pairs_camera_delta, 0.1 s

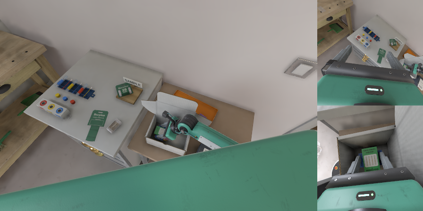R 15 141 830, -55 28 79, 34 -79 51, 59. L -542 16 381, -4 -30 95, 99 -16 -1, 110. Base. Head -11 57. Camera 836, 0 -54 -84

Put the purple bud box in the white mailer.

R: position x=+1 y=-4 z=-6 rotation rx=+0.1 ry=+0.0 rz=+0.1 | L: position x=+0 y=+0 z=+0 rotation rx=+0.0 ry=+0.0 rz=+0.0 | base forward=+0 left=+0 turn_left=+0.0 | head pan=+0.1 tilt=+0.0
